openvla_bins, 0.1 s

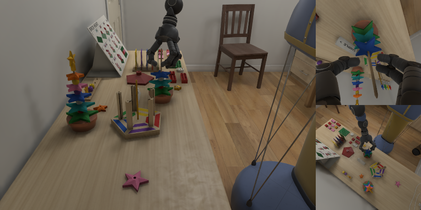R 7 -164 1005, -23 97 4, 71 19 -67, 40, tips 0 -32 159, 15 31 160, -15 30 160. Camera 1245, 0 -87 -49

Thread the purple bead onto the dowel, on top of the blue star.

122 123 120 129 141 135 67 128 128 128 128 128 128 128 128 128
